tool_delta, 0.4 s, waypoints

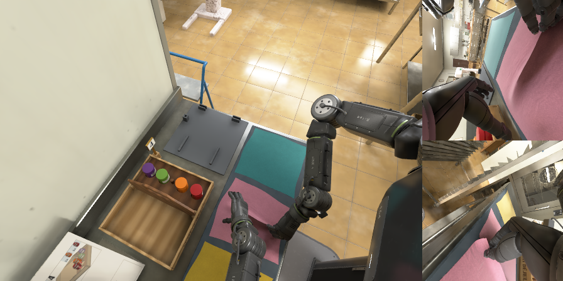R 199 835 135, -38 91 18, -42 0 -91, 0, tips 11 29 106, 14 41 105, 3 40 106, -10 38 102, -23 40 92. L 40 787 198, -51 82 27, -43 4 -90, 78, tips 13 5 105, 17 -85 105, 3 -85 105, -10 -85 102, -24 -84 88. Base. Camera 857, -3 85 52, 100 3 0

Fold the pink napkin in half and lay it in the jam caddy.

R500500500t503523491i502488496m501493496r500500500l500500500 L521484517502500498489t500495500i500507500m500507500r500508500l500505503 B500500500
